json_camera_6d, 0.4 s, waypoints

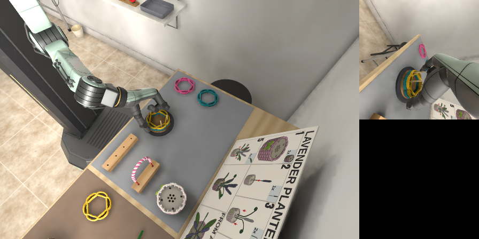R -84 -10 771, 47 69 56, 56 -72 42, 68, tips 20 -3 149, 20 116 150, 8 52 89, -13 48 79. Camera 700, -2 -51 -86
{"arm": {"position": [-0.084, -0.010, 0.771], "rotation": [-0.685, -0.116, 0.719, 0.559, -0.717, 0.417], "gripper": 0.068, "thumb": [0.020, -0.003, 0.149], "index": [0.020, 0.116, 0.150], "middle": [0.008, 0.052, 0.089], "ring": [-0.013, 0.048, 0.079]}}

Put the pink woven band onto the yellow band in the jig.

{"arm": {"position": [-0.082, -0.039, 0.735], "rotation": [-0.697, -0.111, 0.708, 0.545, -0.724, 0.423], "gripper": 0.068, "thumb": [0.020, -0.002, 0.149], "index": [0.020, 0.116, 0.150], "middle": [0.008, 0.052, 0.089], "ring": [-0.013, 0.048, 0.079]}}
